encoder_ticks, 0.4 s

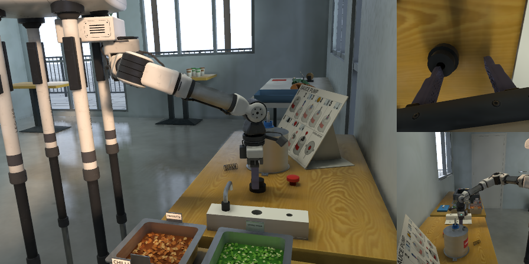R joints 78 93 -113 89 -85 66 17, 681 -319 48, 1 2 -100, -13 -99 -2, 66. Torso joints 672. Base. Camera 519 -1324 467, -1 97 -25, 100 0 -5
2938,3106,763,3064,1079,2801,2239,66,672,0,0,2048

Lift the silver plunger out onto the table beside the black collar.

2944,3130,770,3088,1080,2811,2256,66,672,0,0,2048
